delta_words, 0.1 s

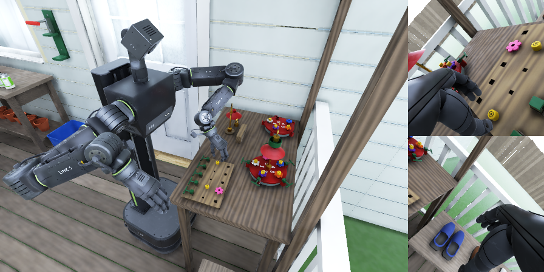R -150 526 367, 0 100 0, 95 0 -33, 81, tips 13 -10 103, 18 89 104, 3 90 105, -11 90 102, -24 88 86. L 68 712 734, 5 100 -4, -76 6 65, 40, tips 13 -13 105, 20 -66 106, 5 -66 105, -8 -33 55, -18 -33 50. Base. Camera 774, 0 62 78, 100 0 0

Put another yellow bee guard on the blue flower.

R right 0t500500500i500500500r500500500 L left 2 near 1 tipaway 0 open 1t500500500i500500500r500500499l500500500 B500500500
